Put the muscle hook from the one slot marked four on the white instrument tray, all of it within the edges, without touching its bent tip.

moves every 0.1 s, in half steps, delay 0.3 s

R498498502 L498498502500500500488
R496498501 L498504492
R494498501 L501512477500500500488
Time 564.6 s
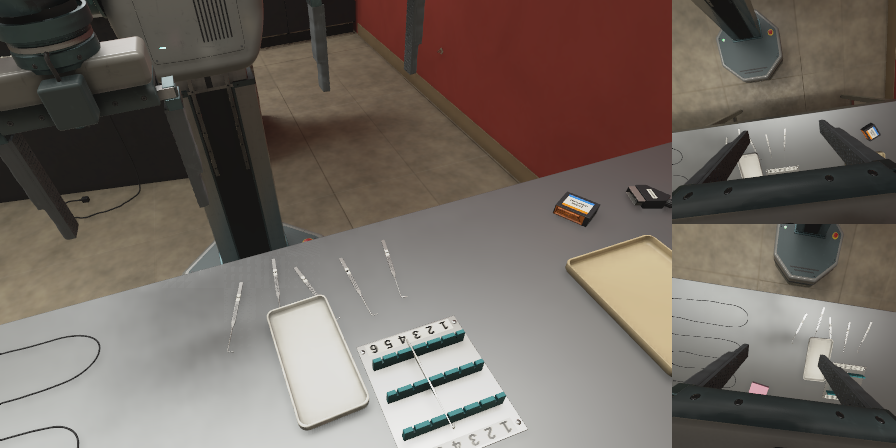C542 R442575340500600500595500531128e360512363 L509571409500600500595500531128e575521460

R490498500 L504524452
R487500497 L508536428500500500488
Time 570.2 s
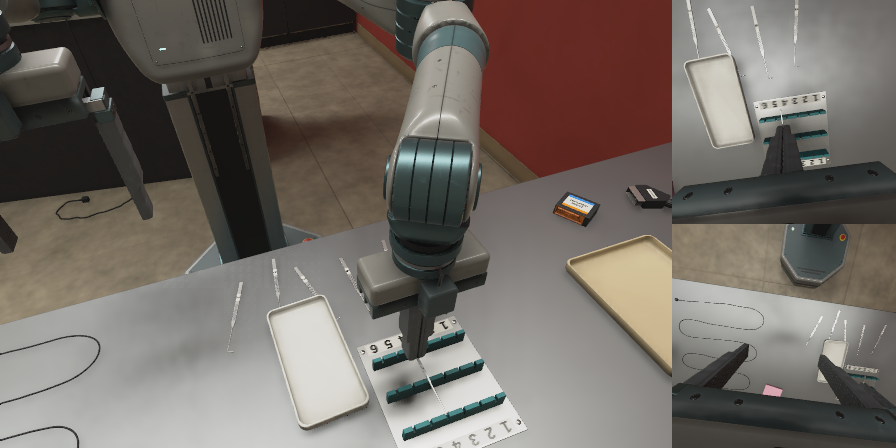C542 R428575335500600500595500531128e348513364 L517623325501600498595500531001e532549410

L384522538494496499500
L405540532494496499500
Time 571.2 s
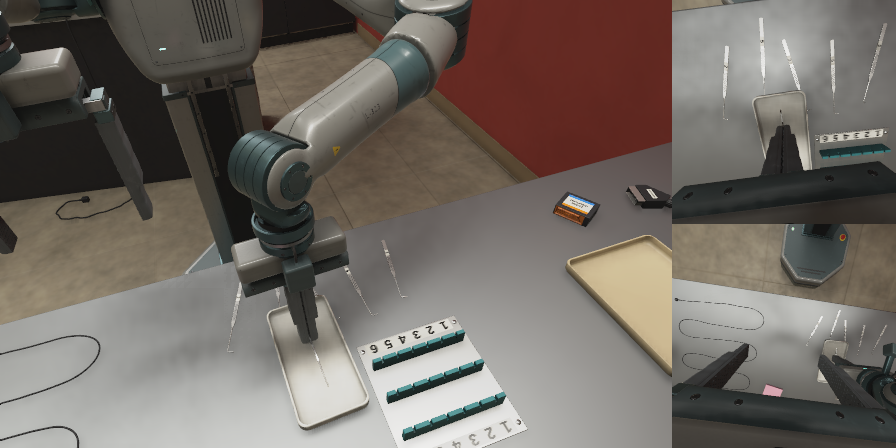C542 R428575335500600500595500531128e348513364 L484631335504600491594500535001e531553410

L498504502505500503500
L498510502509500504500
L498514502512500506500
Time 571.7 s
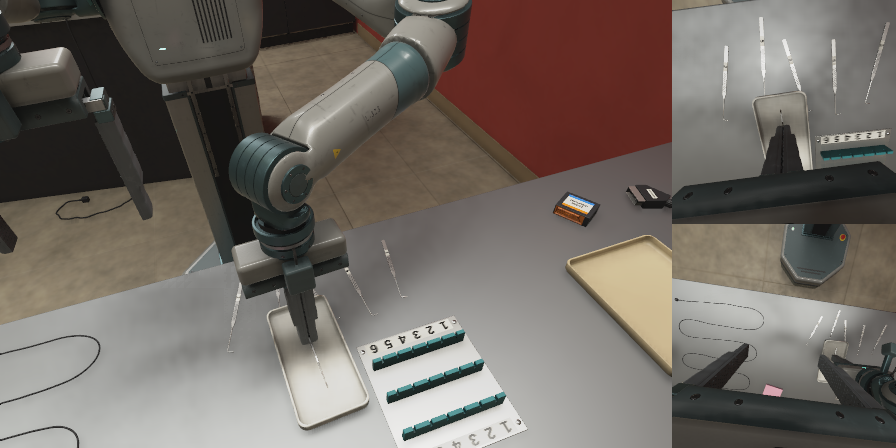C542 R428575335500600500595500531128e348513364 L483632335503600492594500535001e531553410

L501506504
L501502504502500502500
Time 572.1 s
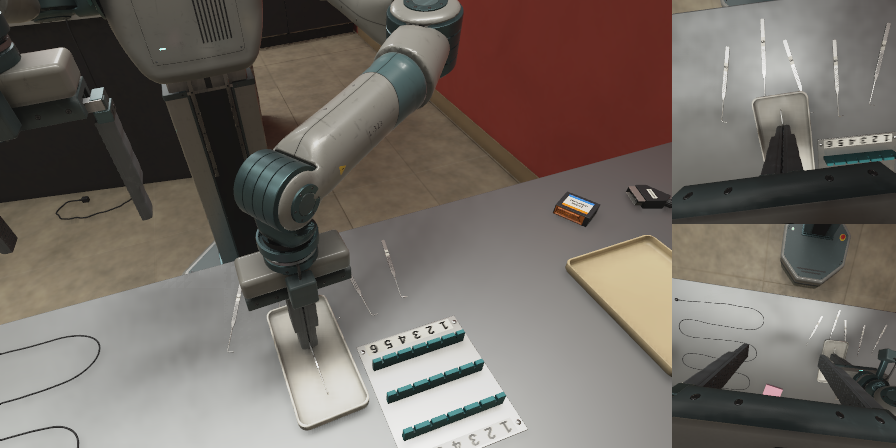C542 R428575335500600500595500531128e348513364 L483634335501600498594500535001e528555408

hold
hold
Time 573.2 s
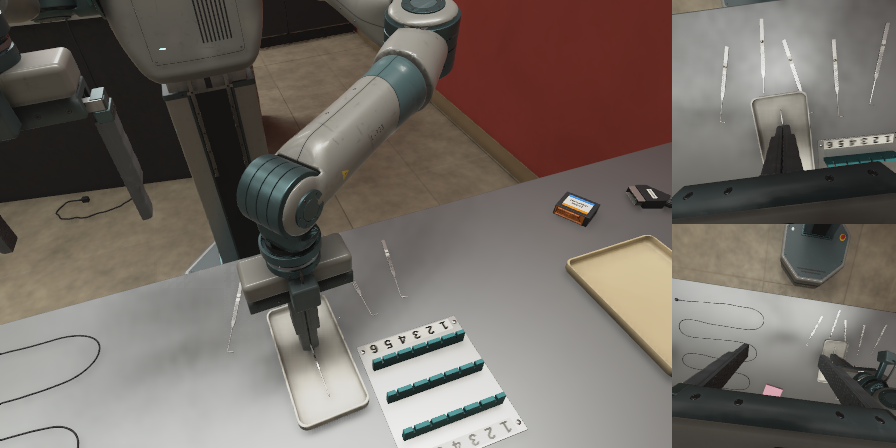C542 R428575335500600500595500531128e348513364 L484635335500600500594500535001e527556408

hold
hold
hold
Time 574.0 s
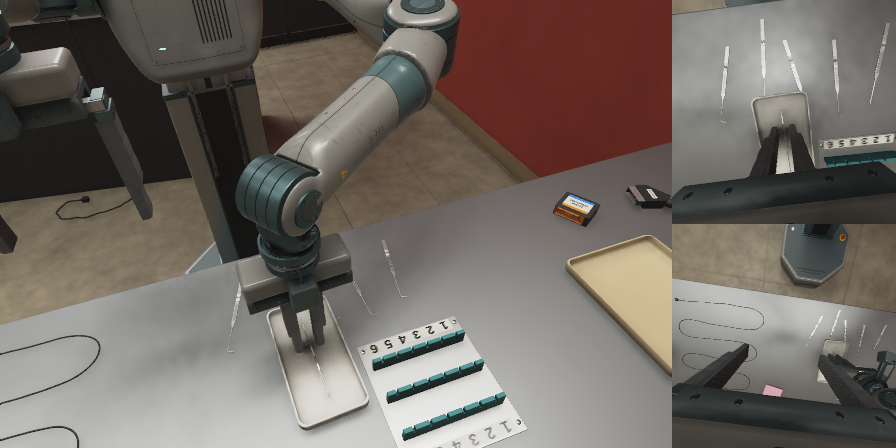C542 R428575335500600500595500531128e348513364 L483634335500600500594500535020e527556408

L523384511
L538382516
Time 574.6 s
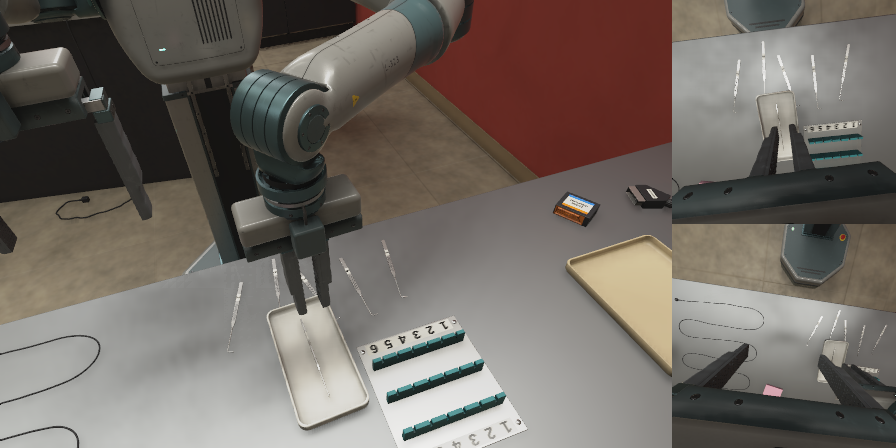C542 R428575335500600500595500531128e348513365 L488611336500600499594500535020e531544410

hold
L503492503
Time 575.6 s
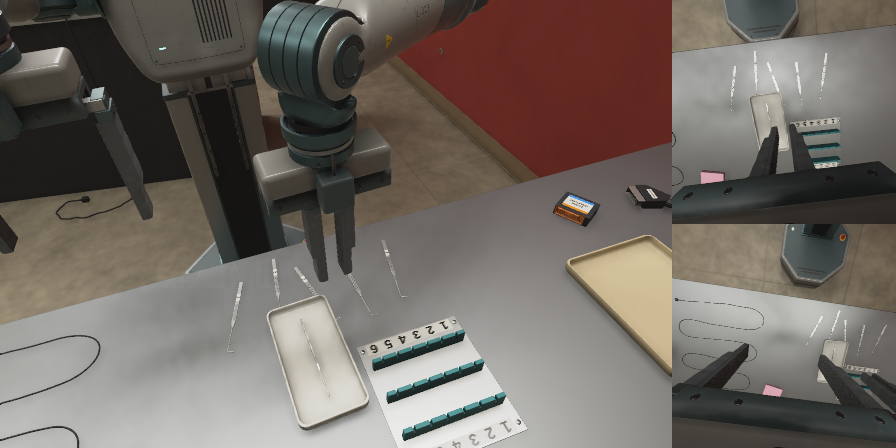C542 R428575335500600500595500531128e348513364 L494601339500600500594500535020e537536413

hold
hold
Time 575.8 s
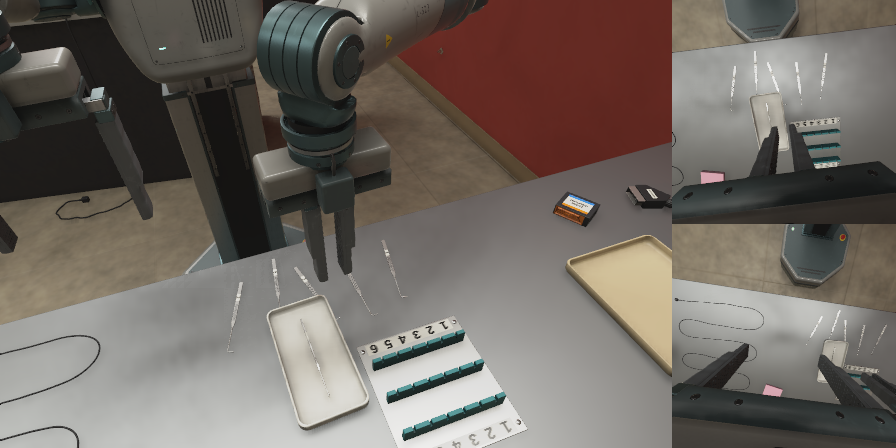C542 R428575335500600500595500531128e348513364 L494601339500600500594500535020e537536413

done
